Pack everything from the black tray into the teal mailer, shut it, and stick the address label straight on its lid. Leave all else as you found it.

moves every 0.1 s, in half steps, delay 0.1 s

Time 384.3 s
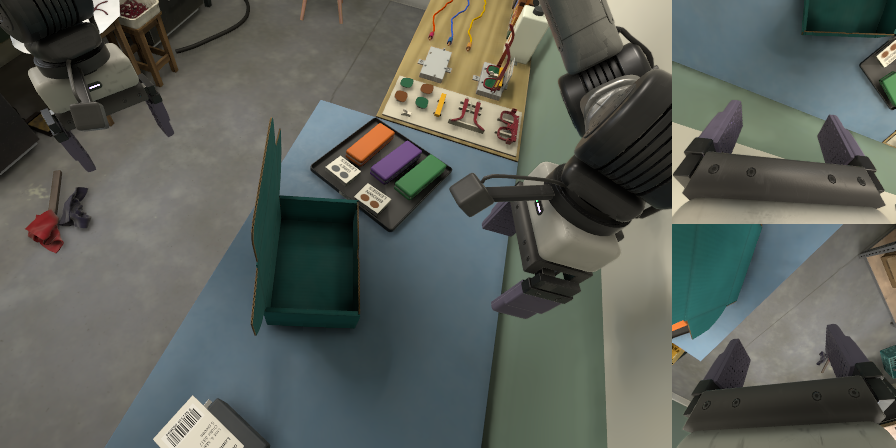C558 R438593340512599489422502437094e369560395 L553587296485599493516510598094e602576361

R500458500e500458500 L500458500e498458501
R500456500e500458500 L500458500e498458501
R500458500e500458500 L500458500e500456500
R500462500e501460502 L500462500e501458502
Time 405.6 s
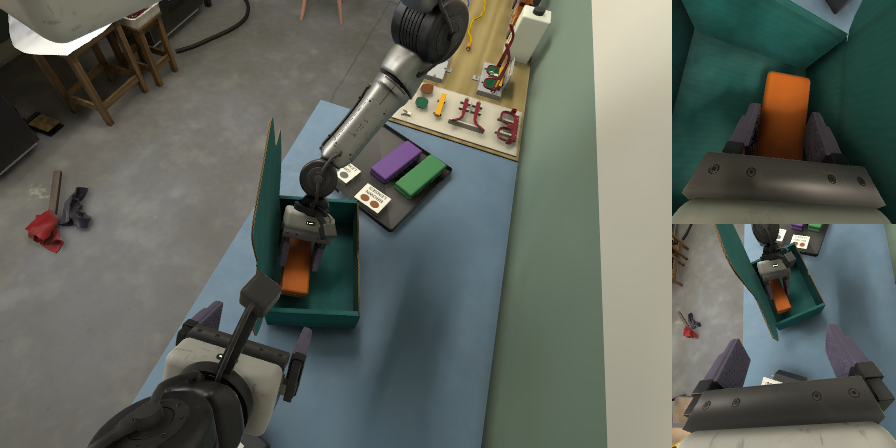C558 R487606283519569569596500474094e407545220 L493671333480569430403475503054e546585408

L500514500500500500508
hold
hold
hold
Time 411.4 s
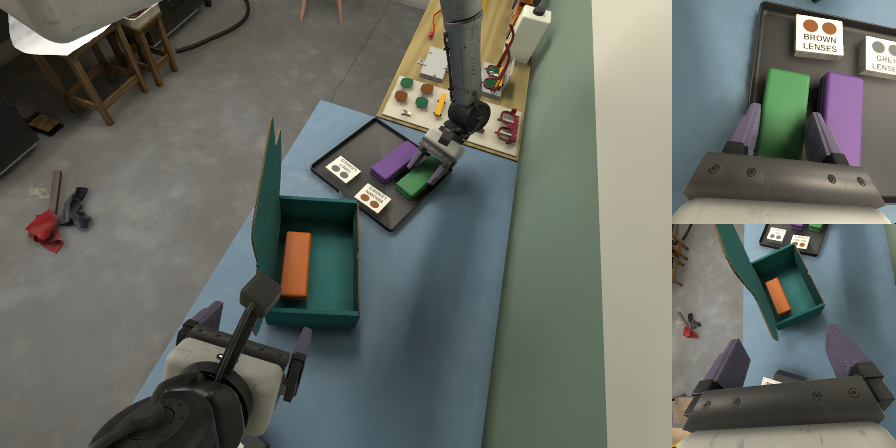C558 R487606283519569569596500473094e407545220 L567675400449571451430500571054e557569435

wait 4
L500484500
L499464498
L490444487499496498500
L474434468498490496500e518436558
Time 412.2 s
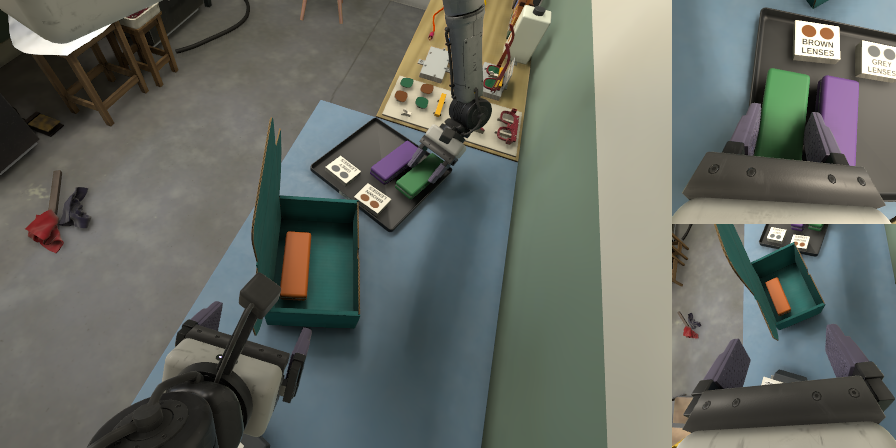C558 R486606283519569569596500473094e407545220 L567672400450571451430500571054e558565439

L452440443496482495500e510444550
L437452425496476495500
L426462415496474495500
L424464416497474493500
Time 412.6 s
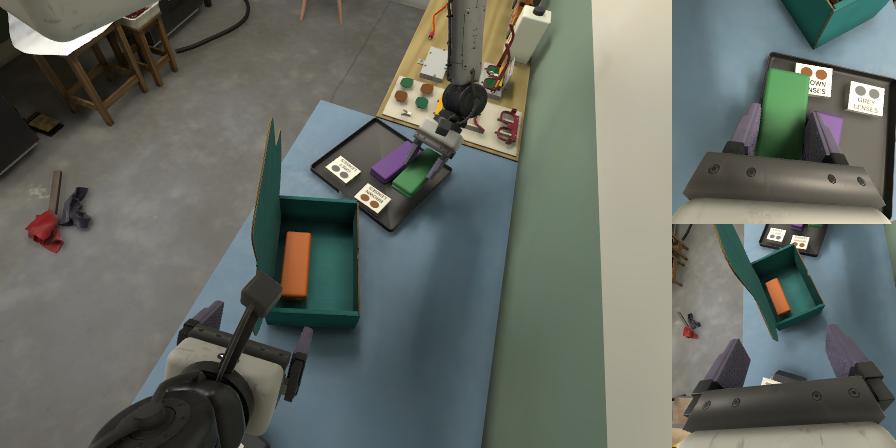C558 R487606283519569569596500473094e407545221 L559660390458572445423503563054e560555449

L425466418496472491500
L425470418495472494500
L423474414495474494500
L423476414497474493500
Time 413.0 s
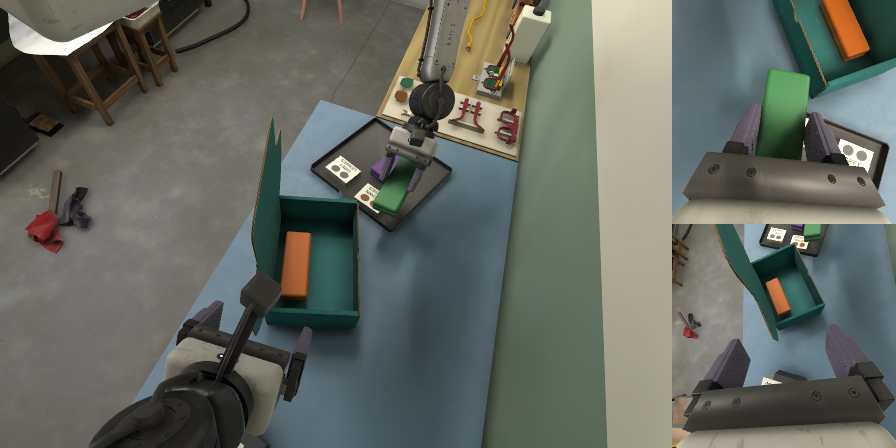C558 R487606283519569569596500474094e407545221 L543653373473572436412509547054e559554450

L424478416496472491500e510538449
L425484418496472491500e485554454
L422490417497472493500e467568451
L427494413497472493500
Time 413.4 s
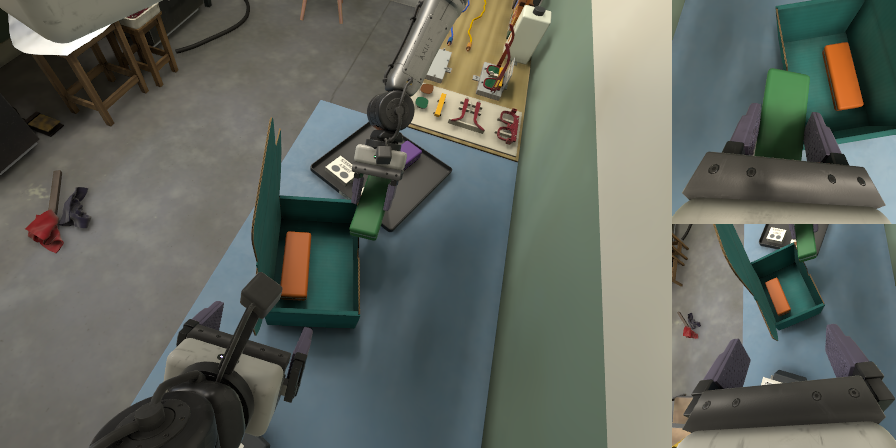C558 R487606283519569569596500474094e407545221 L527649355490571430405515529054e561561440

L432500414497472493500
L440504422497474493500
L455506439497480493500
L472506458497486495500
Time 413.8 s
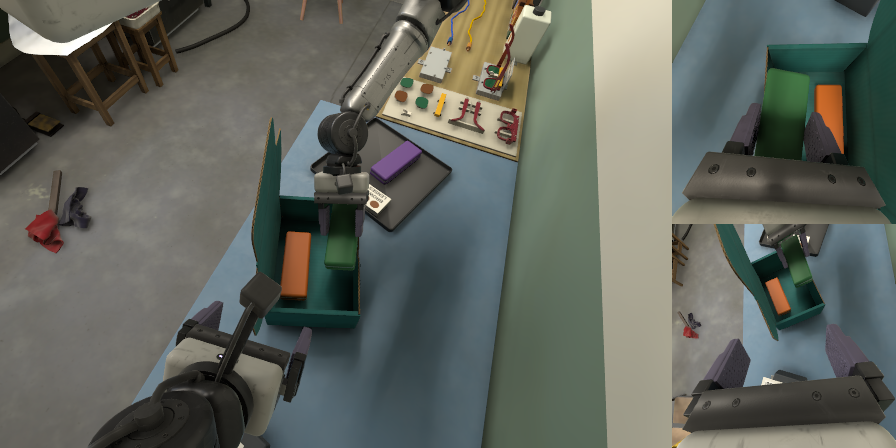C558 R486606283519570569596500474094e407545221 L513649338508569428403521509054e551576429

L486504480
hold
hold
hold
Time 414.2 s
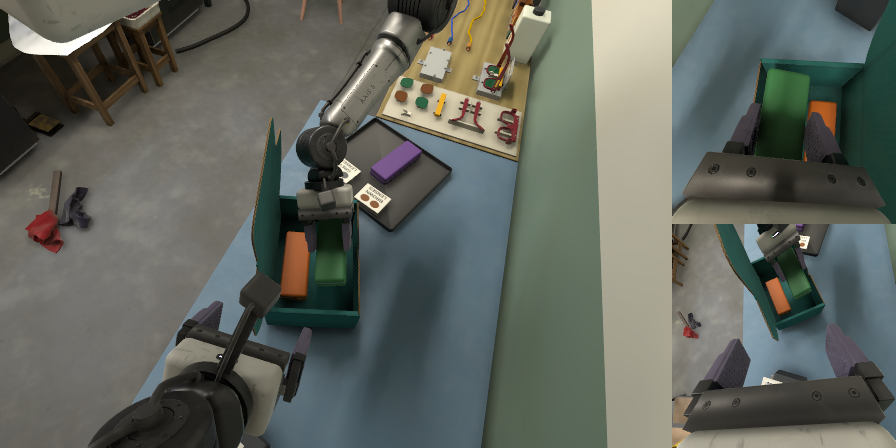C558 R487606283519569569596500474094e407545221 L509650332514568428403523503054e545581424

L501512502
L500530504
L500550504
L502566504
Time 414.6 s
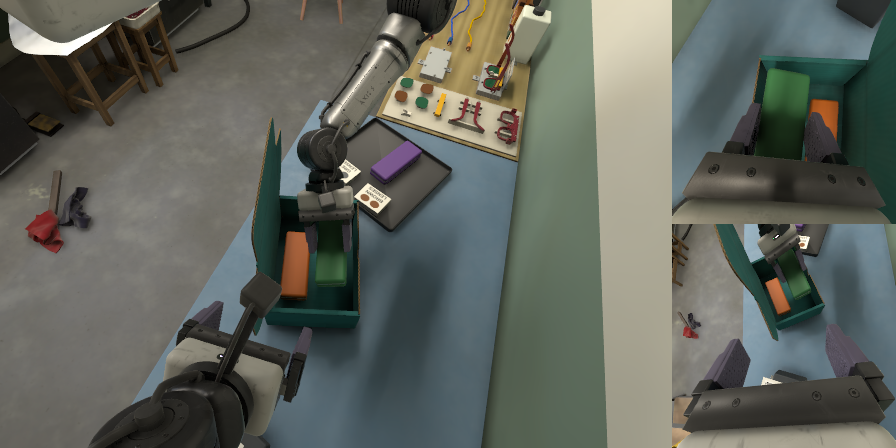C558 R487606283519569569596500473094e407545221 L509652332514568428403523503054e545582424

L505572502502498499500
L503570501
L501556502
L503540501
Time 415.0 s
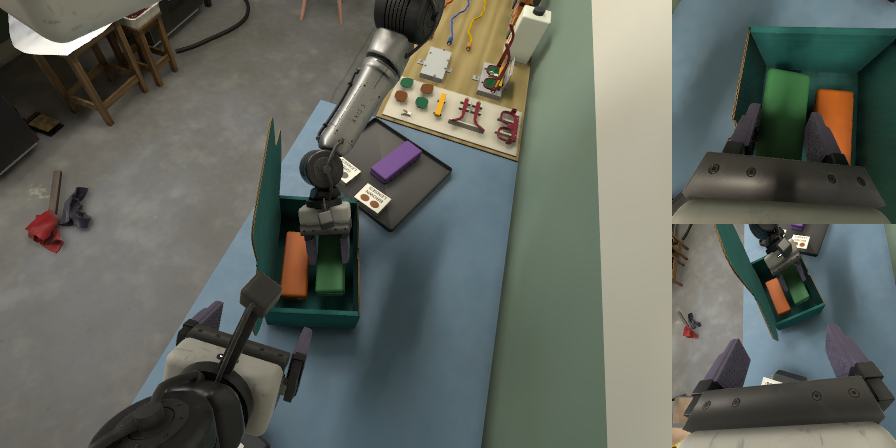C558 R487606283519570569596500474094e407545221 L510668333515569429403523503054e537587420

L503528501
L501524502501500502510
L498514501501500502508
hold
